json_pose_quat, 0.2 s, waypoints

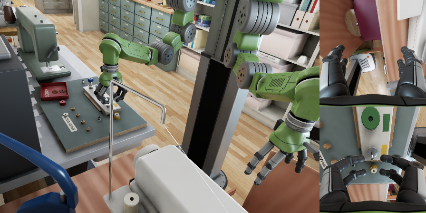R 469 -143 78, 0 0 -100, -100 2 0, 32, tips 18 -24 131, 18 24 131, -18 23 130, -18 -23 130. L 332 527 181, 0 0 -100, 96 -28 0, 126, tips 18 74 147, 18 -74 147, -18 -74 147, -18 74 147. Base. Camera 904 659 625, -58 -63 -52, -78 61 12
{"right": {"position": [0.469, -0.143, 0.078], "rotation": [0.000, -0.699, 0.715, -0.002], "gripper": 0.032, "thumb": [0.018, -0.024, 0.131], "index": [0.018, 0.024, 0.131], "middle": [-0.018, 0.023, 0.130], "ring": [-0.018, -0.023, 0.130]}, "left": {"position": [0.332, 0.527, 0.181], "rotation": [0.001, 0.799, 0.602, 0.000], "gripper": 0.126, "thumb": [0.018, 0.074, 0.147], "index": [0.018, -0.074, 0.147], "middle": [-0.018, -0.074, 0.147], "ring": [-0.018, 0.074, 0.147]}, "base": [0.000, 0.000, 0.000]}

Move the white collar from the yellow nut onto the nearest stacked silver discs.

{"right": {"position": [0.470, -0.143, 0.081], "rotation": [0.000, -0.699, 0.715, -0.001], "thumb": [0.018, -0.024, 0.130], "middle": [-0.018, 0.023, 0.129], "ring": [-0.018, -0.024, 0.130]}, "left": {"position": [0.333, 0.527, 0.181]}}
